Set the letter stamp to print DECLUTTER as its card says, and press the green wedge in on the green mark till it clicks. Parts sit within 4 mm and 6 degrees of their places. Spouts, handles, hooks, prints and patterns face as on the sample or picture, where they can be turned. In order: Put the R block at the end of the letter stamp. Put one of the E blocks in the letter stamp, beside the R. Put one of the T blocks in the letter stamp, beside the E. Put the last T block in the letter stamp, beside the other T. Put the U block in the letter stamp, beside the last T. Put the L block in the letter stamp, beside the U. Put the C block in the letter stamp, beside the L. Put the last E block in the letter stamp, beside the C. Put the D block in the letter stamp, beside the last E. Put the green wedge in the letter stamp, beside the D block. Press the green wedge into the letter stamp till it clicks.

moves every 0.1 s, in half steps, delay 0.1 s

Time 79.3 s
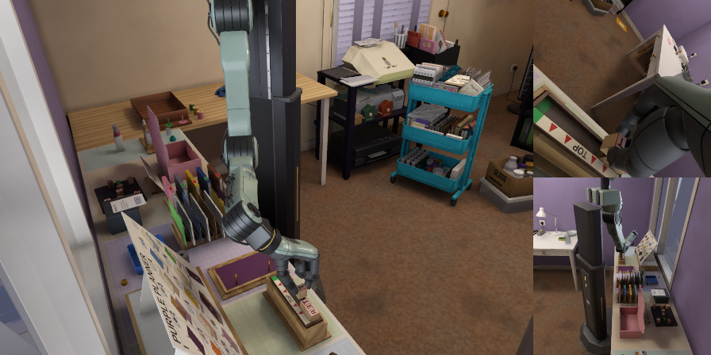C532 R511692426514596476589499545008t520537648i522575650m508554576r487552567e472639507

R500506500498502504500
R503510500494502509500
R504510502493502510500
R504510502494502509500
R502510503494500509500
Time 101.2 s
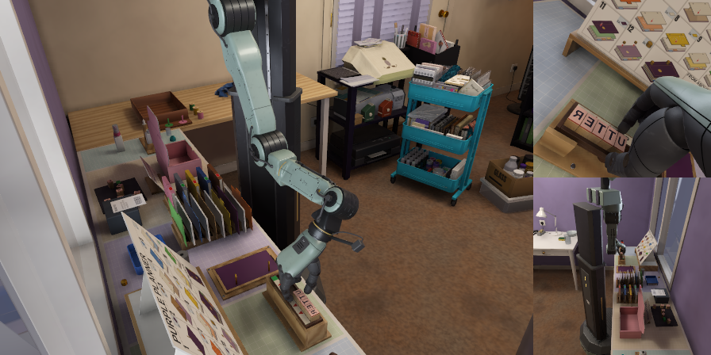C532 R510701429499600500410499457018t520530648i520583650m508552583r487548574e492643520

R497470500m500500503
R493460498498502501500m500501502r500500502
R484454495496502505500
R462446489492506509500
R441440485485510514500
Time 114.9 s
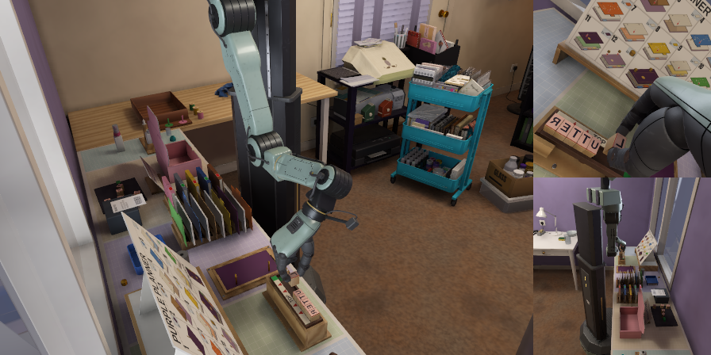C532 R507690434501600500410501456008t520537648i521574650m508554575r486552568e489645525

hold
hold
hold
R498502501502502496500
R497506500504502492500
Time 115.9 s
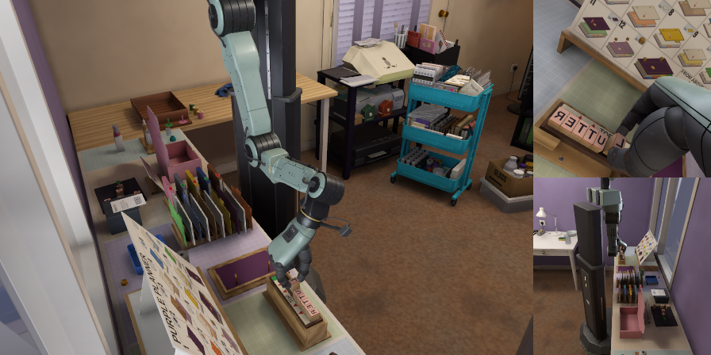C532 R507695433510599505410511457008t520537648i521574650m508554575r486552568e487645524

R496510498502500493500
R497510500502500496500
R500510500
R499506498
R497504500
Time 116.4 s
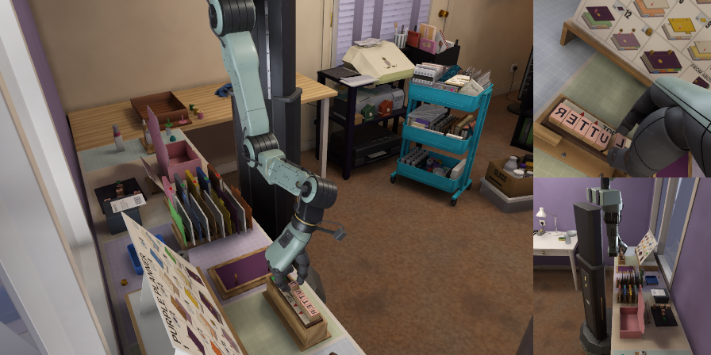C532 R506698433515599507411517457008t520537648i521574650m508554575r486552568e486645523

R496502498
R496500498
R497500500498500501500
R500502500496500505500t503517495i502486496
R504504502494500512500
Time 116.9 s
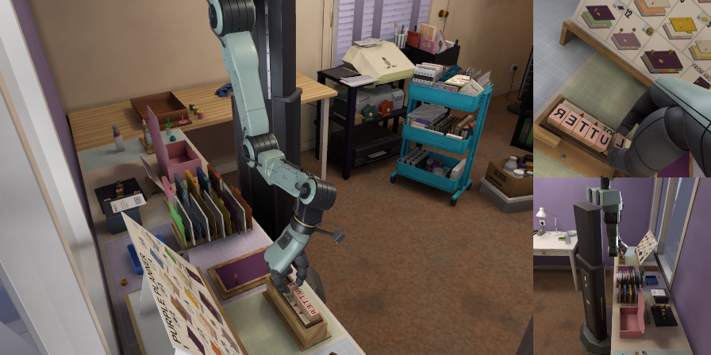C532 R506698433515599507411516457008t520537648i521574650m508554575r486552568e486646524

R507508502492500516500
R507510502494500515500
R507510500494500512500
R506508498496500508500
R503506498
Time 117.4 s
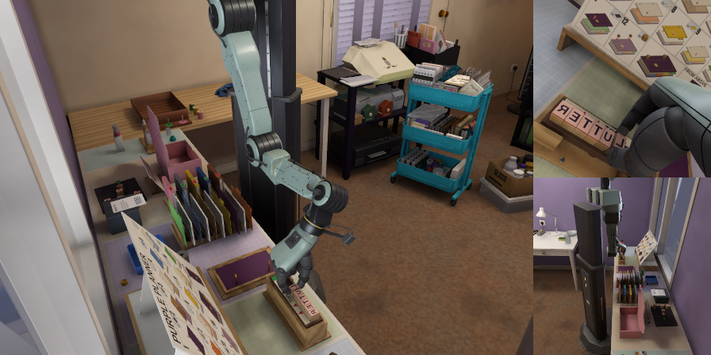C532 R507700433503600501410503457008t520537648i521575650m508554575r486552568e489645525

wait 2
Rt502511497i501490497
R499502498t500503499i500498499
Rt500499500i500501500
R500500500
R500500500t501500500i500501500
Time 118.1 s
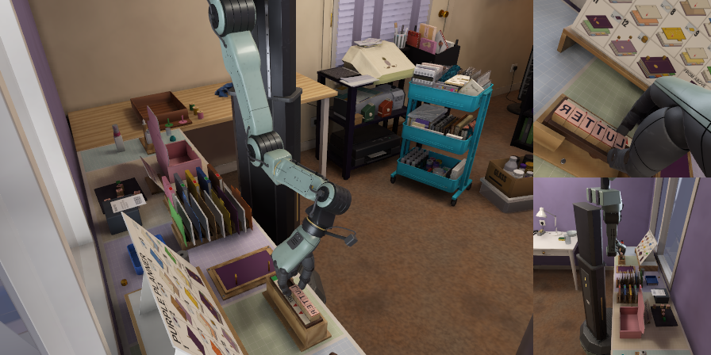C532 R507701433501600500410501457011t519535648i521576650m508554575r486552568e489645524

Rt501499500i500501500
R500498500t500497500i499504500
R500496500t500494500i499505500m500499505r500498504
R500488500t500496500r500497507
R500478500m500499509r500497508
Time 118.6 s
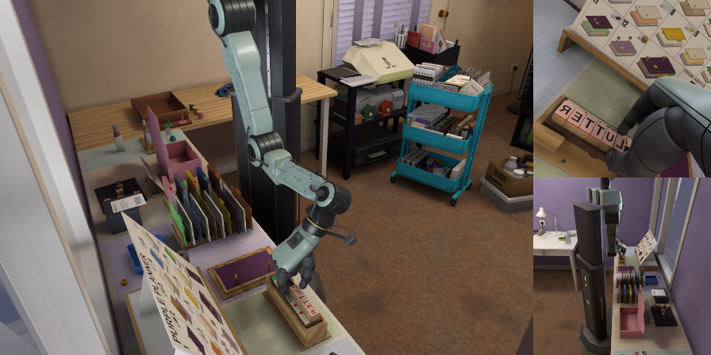C532 R507700433501600500410502457017t520531648i520581650m508553578r486551570e489645524

R497468502m500500506r500499506
R491466504498502501500m500501505r500500505
R474474515494508505500m500500503r500500503
R453484528492512509500m499500503
R431492542490516510500
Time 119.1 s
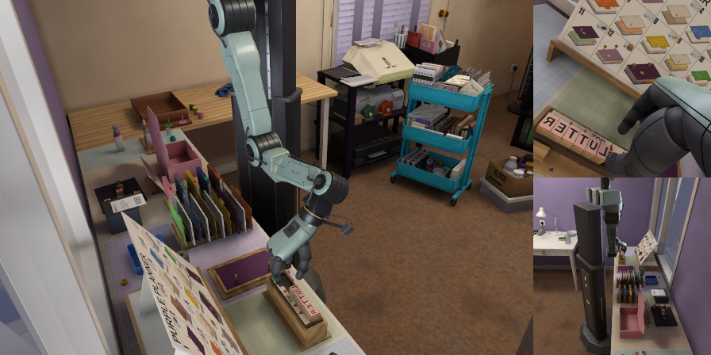C532 R503692435499600497408498460018t520530648i520582650m508553586r486549579e488646526

R413494551488522511500m500500502
R398494555490526510500m500500502
R391492555492528503500
R385492554498528494500
R386494551502528486500
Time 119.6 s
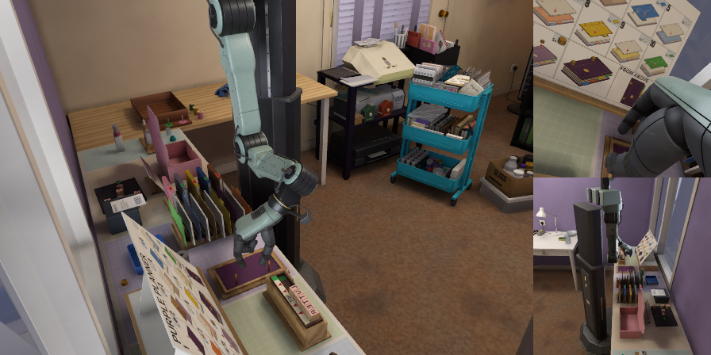C532 R477690449492599490402491482018t520530648i520582650m508552589r486549579e478652541

R394496545504522479500
R406496538505518476500
R417496533506512475500
R425496530505506474500
R429498529504502472500
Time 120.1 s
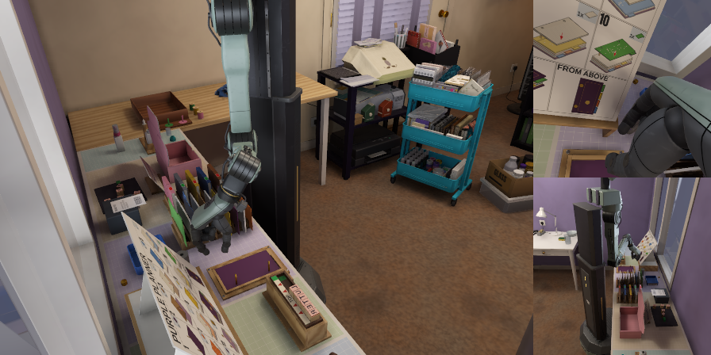C532 R451689460514599494401514499018t520530648i520582650m508553589r486549579e470653550

R431500528503494475500
R431500525502488476500
R434504525500484477500
R432508526498480481500
R431510528495476484500
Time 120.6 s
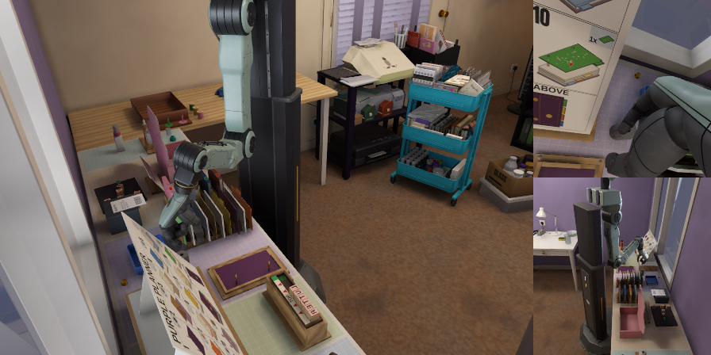C532 R433689468538592498408538490018t520530648i520582650m508553589r486549579e467653553

R429510532492476486500
R428512534489476488500
R425514537485480494500
R423512541482486496500
R422512546479492499500
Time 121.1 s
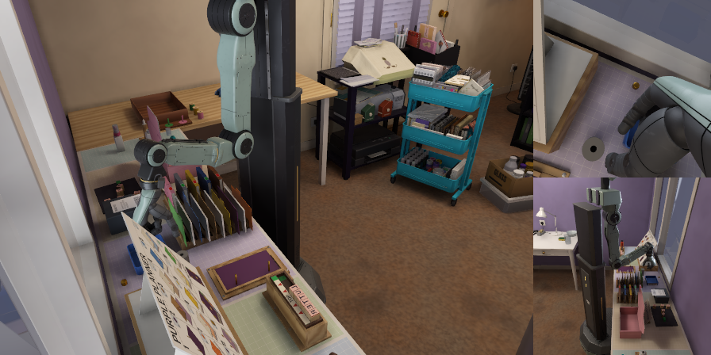C532 R413692477550587498418546466018t520530648i520582650m508553589r486549579e464653554

R420512553477502503500
R420510560476510505500
R418506570479516509500
R415502580484520512500
R414498585492516516500
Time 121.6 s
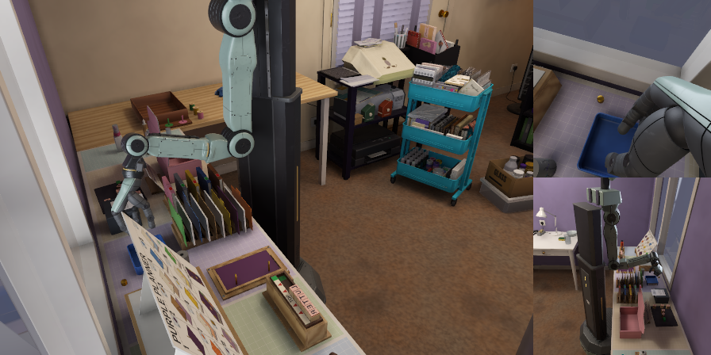C532 R390694493546586477414535462018t520530648i520582650m508553589r486549579e465654558

R418496590504508519500
R422494592517498522500
R426488594524490525500
R432484596525484526500
R438480600525478529500
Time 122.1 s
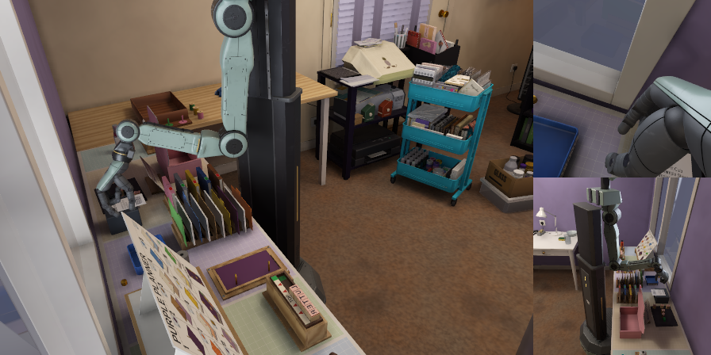C532 R368693519528595484409521464018t520530648i520582650m508553589r486549579e461653558

R442480602526476531500
R446484604524478532500
R451496605519486528500
R455512602514498522500
R463534593505510514500
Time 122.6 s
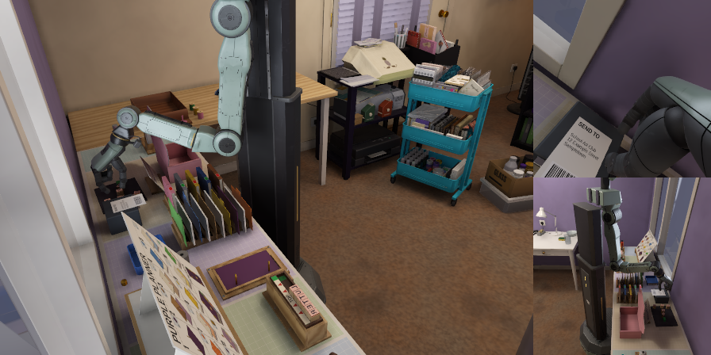C532 R352690549502600505413505452018t520530648i520582650m508553589r486549579e457653560

R473556581496522505500
R483566560491528502500
R492562536492522499500
R498550517496514498500
R499536506
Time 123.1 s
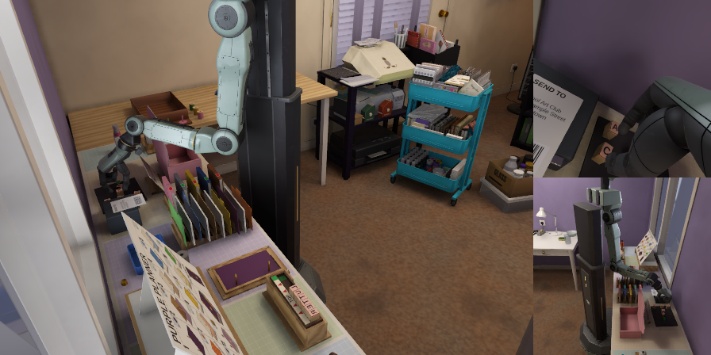C532 R346705566500600500405500468018t520530648i520582650m508553589r486549579e457653562

R502522499
R502510499
hold
hold
hold
R500500497
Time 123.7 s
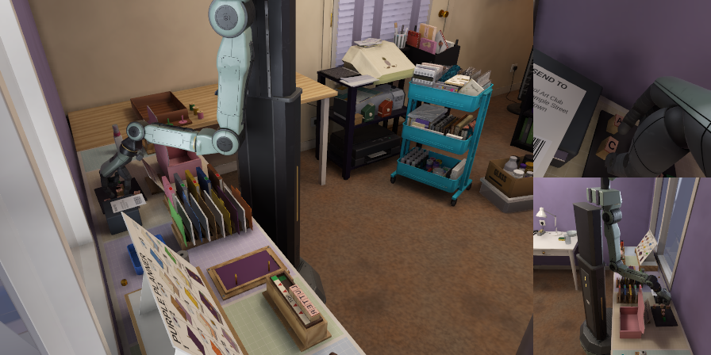C532 R346709566500600500405500470018t520530648i520582650m508553589r486549579e457653562

R502504496500502500500
R503510498
R502514499
R500516500
R500516500
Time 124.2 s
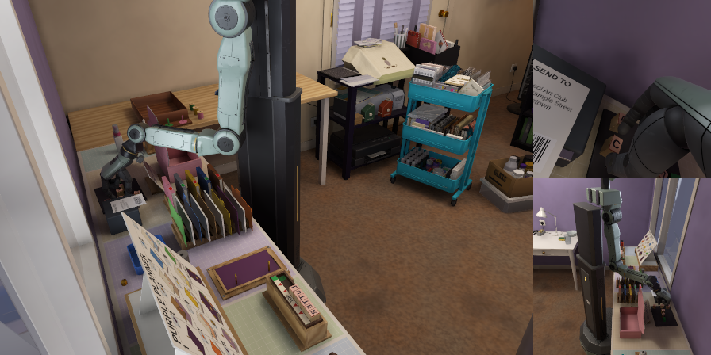C532 R346712566500600500404500470018t520530648i520582650m508553589r486549579e458653562

R500512500
R500508500
hold
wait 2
Rt500502500i501496500
Rt500506500i501494500
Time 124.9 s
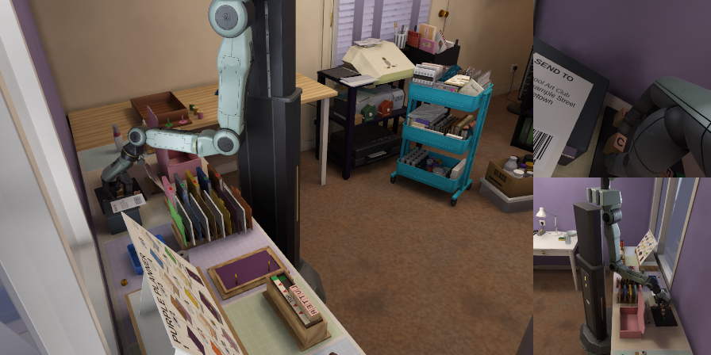C532 R346714566500600500404500470018t520530648i520582650m508553589r486549579e458653562

Rt500509500
Rt499505500i500494500
Rt500503500i500495500
Rt501503499i501494498m500500499
Rt502510497i502489496m500500496r500500497
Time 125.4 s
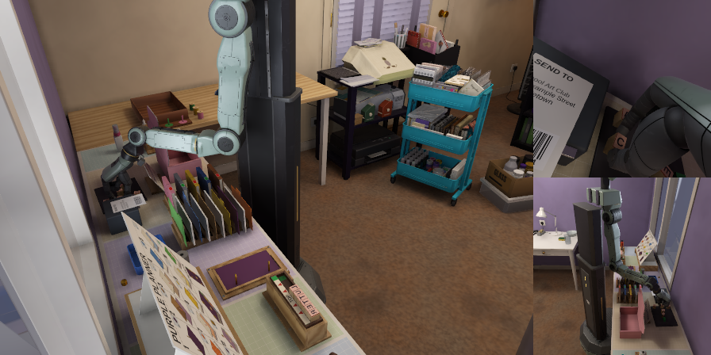C532 R346713566500600500404500470009t519536649i521576651m508553589r486549579e458653562

Rt502516495i503485494
Ri502486495m500500496r500500496
Ri502485496m500500496r500500497
Rm500500496r500500497
Rm500500496r500501497
